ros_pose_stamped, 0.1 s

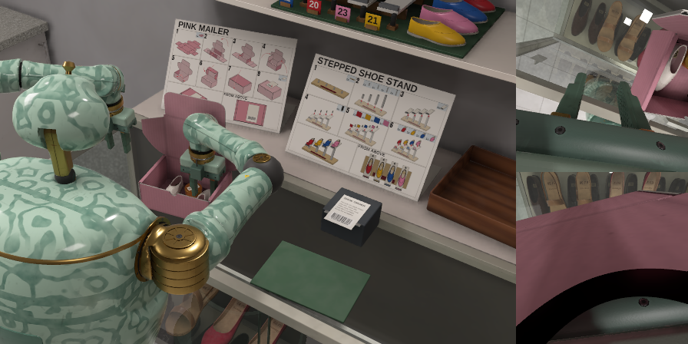R 538 -23 35, 0 -1 -100, 7 -100 1, 45. L 501 215 140, 9 0 -100, 6 -100 0, 40. Base. Camera -617 -700 1105, 73 33 -60, 42 -91 2
right_pose: {position: {x: 0.5377, y: -0.0234, z: 0.0349}, orientation: {x: 0.999, y: 0.036, z: -0.001, w: 0.003}}
right_gripper: {position: 0.0449}
left_pose: {position: {x: 0.5010, y: 0.2149, z: 0.1405}, orientation: {x: 0.999, y: 0.031, z: 0.044, w: 0.001}}
left_gripper: {position: 0.0401}
base: {forward: 0.0000, left: 0.0000, turn_left: 0.000}

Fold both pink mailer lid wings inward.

right_pose: {position: {x: 0.5347, y: -0.0317, z: 0.0983}, orientation: {x: 0.999, y: 0.035, z: -0.001, w: 0.003}}
left_pose: {position: {x: 0.5006, y: 0.2149, z: 0.1410}, orientation: {x: 0.999, y: 0.031, z: 0.044, w: 0.001}}
base: {forward: 0.0001, left: -0.0001, turn_left: 0.000}
